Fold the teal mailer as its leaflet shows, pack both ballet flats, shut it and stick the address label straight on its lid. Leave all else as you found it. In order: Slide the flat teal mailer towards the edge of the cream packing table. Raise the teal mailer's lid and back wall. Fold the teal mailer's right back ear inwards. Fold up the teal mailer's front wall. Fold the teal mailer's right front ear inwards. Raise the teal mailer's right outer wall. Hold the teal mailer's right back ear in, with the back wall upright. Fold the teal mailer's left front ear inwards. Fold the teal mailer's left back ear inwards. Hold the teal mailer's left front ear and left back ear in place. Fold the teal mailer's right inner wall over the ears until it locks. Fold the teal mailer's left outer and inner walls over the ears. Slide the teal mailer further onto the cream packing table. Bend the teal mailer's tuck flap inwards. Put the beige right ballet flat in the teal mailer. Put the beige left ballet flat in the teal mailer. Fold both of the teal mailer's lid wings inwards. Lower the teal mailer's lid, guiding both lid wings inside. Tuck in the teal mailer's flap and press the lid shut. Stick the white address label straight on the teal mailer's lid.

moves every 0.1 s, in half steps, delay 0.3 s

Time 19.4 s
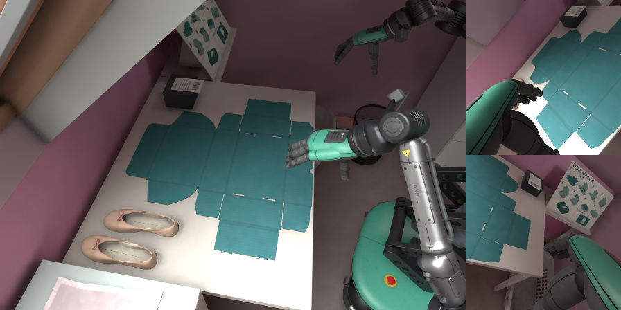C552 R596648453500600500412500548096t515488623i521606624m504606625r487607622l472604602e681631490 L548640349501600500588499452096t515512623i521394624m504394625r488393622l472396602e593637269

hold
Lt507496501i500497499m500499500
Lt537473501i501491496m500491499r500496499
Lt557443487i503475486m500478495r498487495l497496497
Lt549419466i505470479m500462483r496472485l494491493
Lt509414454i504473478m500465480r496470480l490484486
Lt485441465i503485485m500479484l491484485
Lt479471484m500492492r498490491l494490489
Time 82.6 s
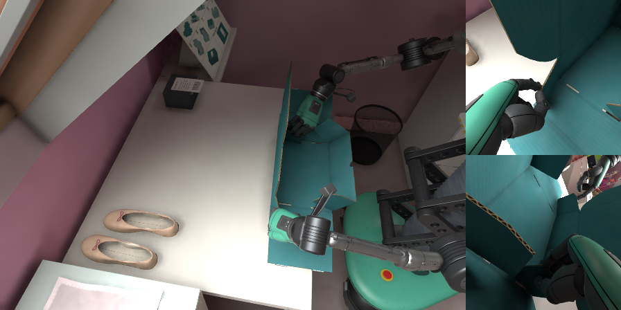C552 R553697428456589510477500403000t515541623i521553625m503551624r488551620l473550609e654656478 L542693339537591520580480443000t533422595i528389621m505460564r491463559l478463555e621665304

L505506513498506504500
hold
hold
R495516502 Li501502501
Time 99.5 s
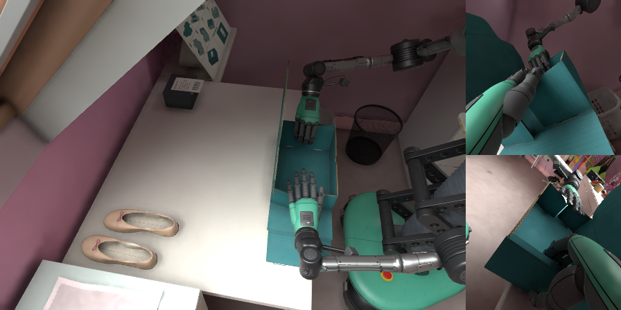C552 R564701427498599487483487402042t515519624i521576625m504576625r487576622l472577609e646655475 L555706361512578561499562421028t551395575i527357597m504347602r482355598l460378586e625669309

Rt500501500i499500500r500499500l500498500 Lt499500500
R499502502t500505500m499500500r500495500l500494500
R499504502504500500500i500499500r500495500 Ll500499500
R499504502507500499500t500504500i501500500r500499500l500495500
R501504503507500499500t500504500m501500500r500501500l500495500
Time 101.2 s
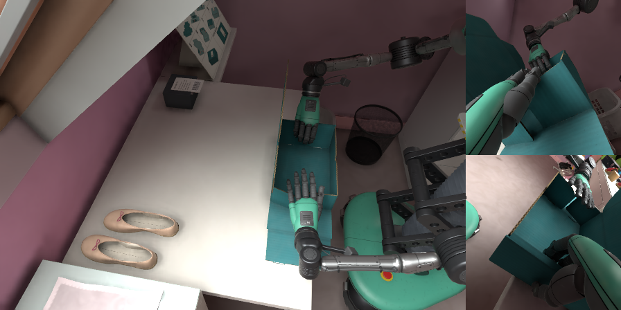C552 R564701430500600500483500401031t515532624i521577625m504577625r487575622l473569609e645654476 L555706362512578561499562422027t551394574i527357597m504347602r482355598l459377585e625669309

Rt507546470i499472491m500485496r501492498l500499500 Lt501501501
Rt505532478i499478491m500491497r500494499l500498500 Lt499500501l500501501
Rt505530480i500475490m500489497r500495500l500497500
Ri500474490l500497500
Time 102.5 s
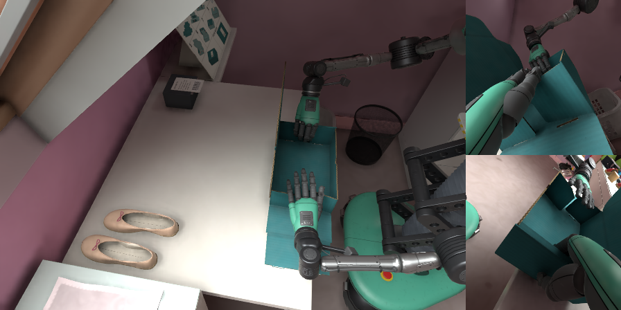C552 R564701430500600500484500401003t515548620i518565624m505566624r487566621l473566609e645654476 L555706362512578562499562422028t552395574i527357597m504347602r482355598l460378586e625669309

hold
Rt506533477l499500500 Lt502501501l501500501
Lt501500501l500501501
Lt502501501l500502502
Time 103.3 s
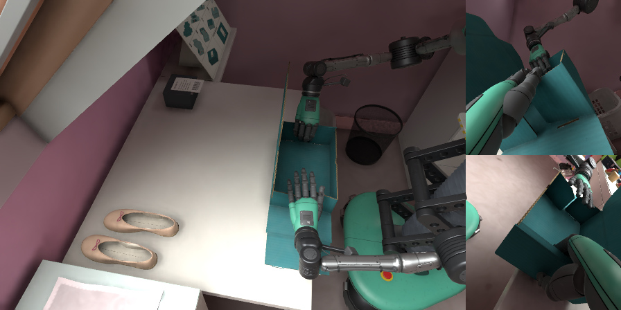C552 R565701430500600500484500401003t515548620i518565624m504566624r488566621l472567609e644654476 L555706362512578562499562422028t552395575i527357597m504347602r482355598l461378587e625669309

R500506500499502493500t501514494i502487496m500493497r500496498l499500500 Ll498498497
R499510502498500490500t499507497i500492498m500496498r500497499l501500500 Ll498499497
R499512502496500489500t499503499i500496499m500498499r500499499 Ll498499497
R501514503496500489500t499502499i500497499m500499499 Ll498499496
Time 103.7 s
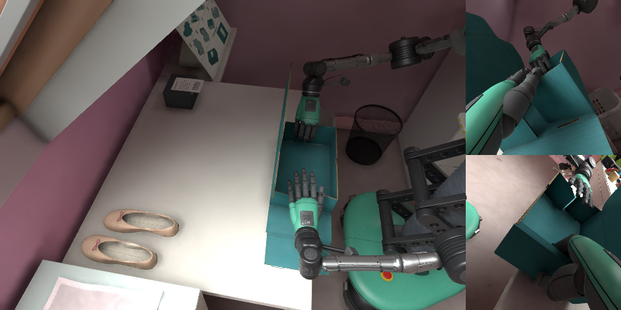C552 R565702430501600499483500401003t516547621i522565625m504566624r488566621l472567609e644654476 L555706362511578562499562422028t551395575i527357597m504347602r482355598l461378587e626669309

R503520503497500488500i500495499l500499500 Ll498499496
R504520502497500488500t500503499i500496499r500501500 Lt500499500
R504516502498500490500t501502500 Ll500500501
R505516504499500493500t501502500i499497499m500499500r500502501 Lt499500500l501501502
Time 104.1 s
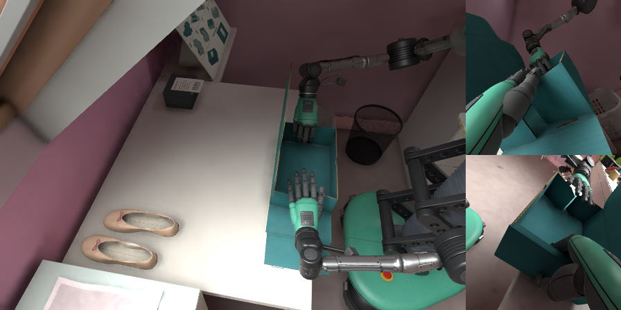C552 R565703430508600496483498401006t515545622i522565625m504566623r488565620l473567609e642654474 L555706361512578562499562422028t551395574i527357597m504347602r482355598l460377586e626669309

R505518504500500491500t501502500i499498500m500500501 Ll501500501
Ll501501501
Lt502501501
Rt500503499i500497499m501500501l499500500 Lt502501501
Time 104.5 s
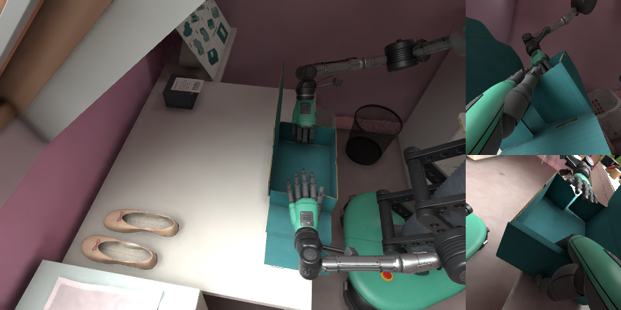C552 R565705429513599494483496401006t515544622i522565624m504566623r488567620l473566609e640654473 L555706361512578562499562422027t552394574i527357597m504347602r482355598l459377584e625669309

Lt501501501l501500501
hold
Rl501499500
R505520504 Lt500501501
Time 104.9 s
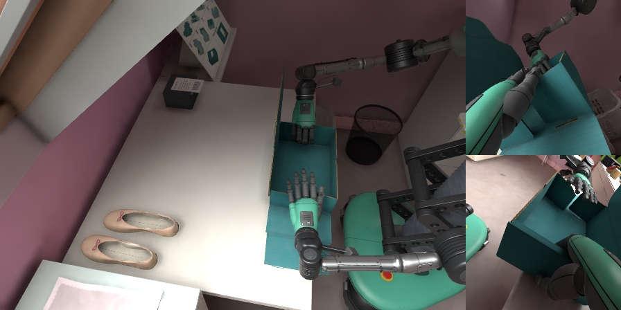C552 R565705429514599494484496401007t515544623i521565625m504566624r488567621l472566609e640654472 L555706361512578561499562422028t552395574i527357597m504347602r482355598l460378585e625669309

R505524504
R505530504
R505532504t501505499i499498500 Ll499500501
R505536504t501505498
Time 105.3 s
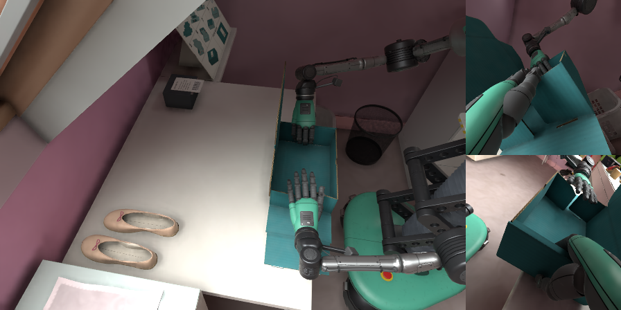C552 R565705429513599494484496401007t515544623i521565625m504566625r488567621l472565609e640654472 L555706361512578561499562422028t551395574i527357597m504347602r482355598l461377585e625669309

R507536505m500499500 Lt502501501
R507536505l501499500 Lt501500501l499500500
Lt502501500
Lt501500500l500501501
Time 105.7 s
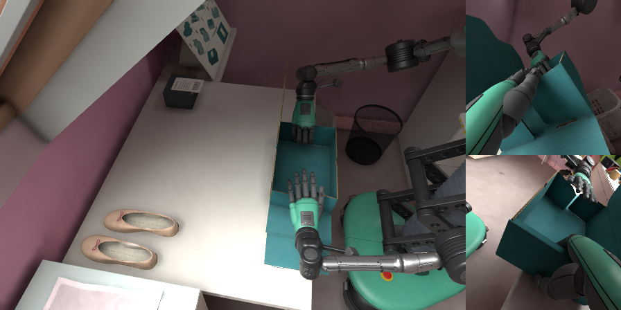C552 R565706429511599494484496401007t516544623i521565625m504566625r488567621l471565609e640654472 L555706361512578561499562422028t550395574i527357597m504347602r482355598l460376585e625669309

Rl501500500
Lt501500500
hold
hold
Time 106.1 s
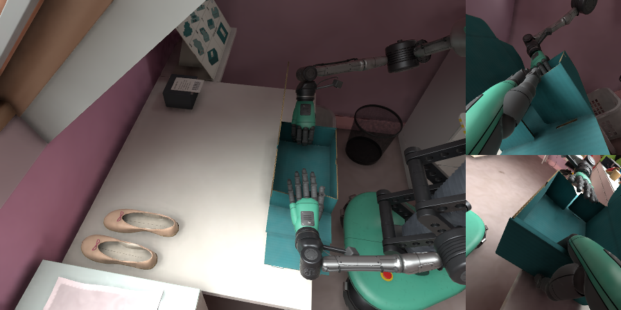C552 R565706429511599494484496401006t516544623i521565625m504565625r488567621l471564609e640654472 L555706361512578562499562422028t550395574i527357597m504347602r482355598l460376584e625669309

R506528501511502490500
R507524499524502495500t500510496i500495498m500498499r500499500
R507518494529502497500t501513495i500493498m500497499
R505510493532502501500
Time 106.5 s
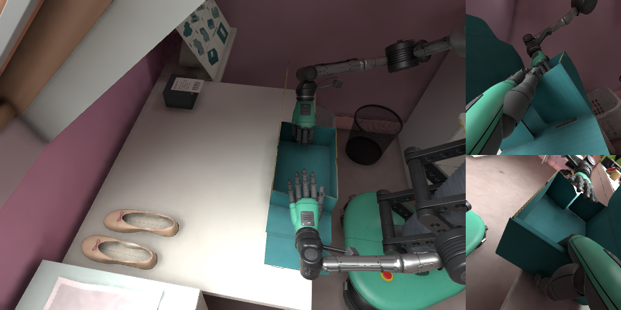C552 R565706429511599494484496401006t516544623i521565625m504565625r488567621l471564609e640654472 L555706361512578561499562422028t551395574i527357597m504347602r482355598l460377585e625669309

R503506493531500505500t502514495r500499500
R502504494528500506500t502514494i500495499m500499500 Ll499500500
R502504496518500503500t502515494r500499500
Ll500500499
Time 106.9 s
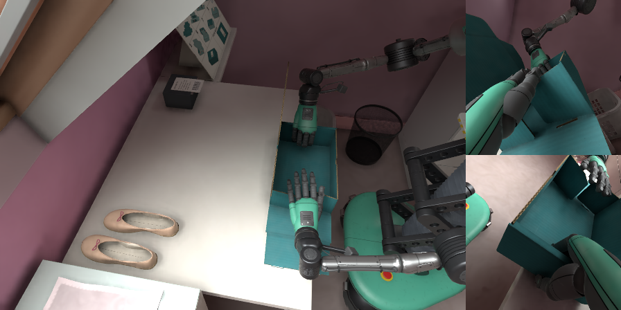C552 R565707429507599514483515403006t515544623i521564624m504565624r488567621l472564609e640653473 L555706362512578562499562422028t551395574i527357597m504347602r482355598l460377585e625669309

Lt500501501l500500499
Rt502513495i499493499m500496499r500499500 Ll500501500
L499500497l500501501
L494488478498500499500l500500501
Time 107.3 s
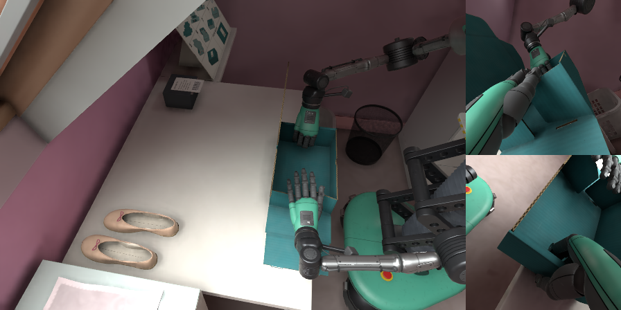C552 R565706429504597525482525405006t516545623i521565624m504566625r488566621l472564609e639653474 L555706362512578561499562422028t551395574i527357597m504347602r482355598l460377585e625669309

L489474456496502498500l500500501
L482476425494502504500t502500500
L477488401490502509500t504500500
L477512396480502511500
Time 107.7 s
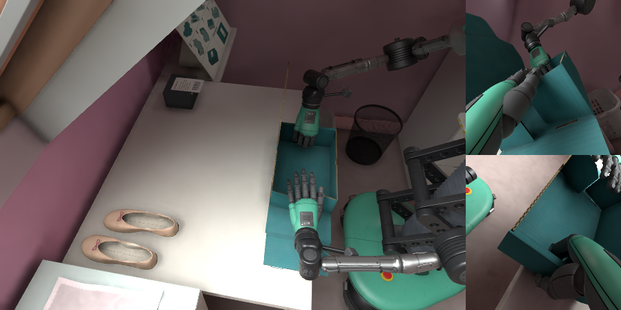C552 R565706429504597525482525405006t516545623i521565625m504566625r488566621l472564609e639653473 L554705360513578561500562421028t551395575i527357597m504347602r482355598l460377585e625669308

L480534411473502512500t502500500
L488548462471502511500t498499500
L497552518475502509500t498499500
L506538566483502504500t502500500
